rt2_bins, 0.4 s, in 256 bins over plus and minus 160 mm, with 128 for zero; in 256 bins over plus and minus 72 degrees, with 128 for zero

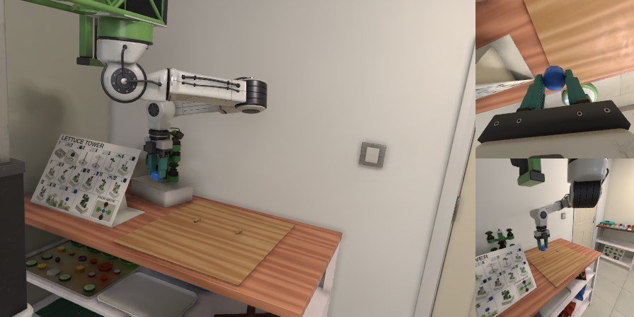R 579 64 215, 0 0 -100, -16 -99 0, 39. Base. Camera -458 -707 570, 89 40 -21, 43 -90 10

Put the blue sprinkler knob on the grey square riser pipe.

0 177 160 168 128 128 157 161 128 128 128
